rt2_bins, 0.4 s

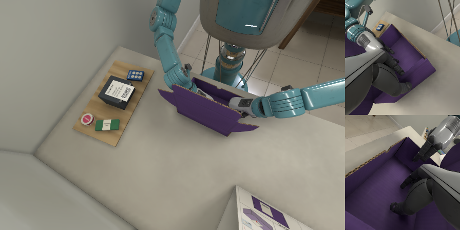R 468 8 17, -7 0 -100, 2 100 0, 28, tips 16 16 124, 16 76 125, 6 44 73. L 456 143 55, 1 10 -99, 2 99 10, 8, tips 15 -30 123, 16 -60 125, 6 -46 66. Base. Camera 753 83 657, -28 -26 -93, -48 87 -10

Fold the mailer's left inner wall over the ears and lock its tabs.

0 128 128 128 128 128 128 169 128 128 128 128 128 128 128 128 128 128 128 129 129 128 128 255 128 131 129 127 125 129 128 129 126 128 128 128
